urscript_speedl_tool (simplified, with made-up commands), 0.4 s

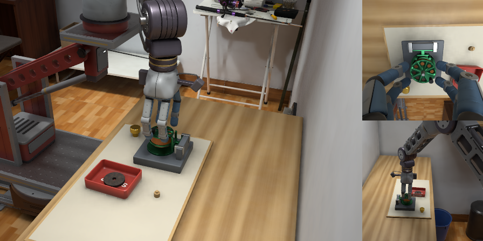R -24 473 770, 0 100 0, -28 0 -96, 52, tips 19 -34 146, 18 34 146, -18 34 147, -18 -33 147. Base. Camera 561, 2 51 86, 100 -4 0

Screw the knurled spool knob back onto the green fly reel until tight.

speedl(in_tool([-0.025, -0.018, -0.089, 0.00, 0.00, -0.92]), a=5)
rq_move(146)
set_thumb([0.000, 0.000, 0.000])
set_index([0.000, 0.000, 0.000])
set_middle([0.000, 0.000, 0.000])
set_ring([0.000, 0.000, 0.000])
set_base([0.000, 0.000, 0.000])
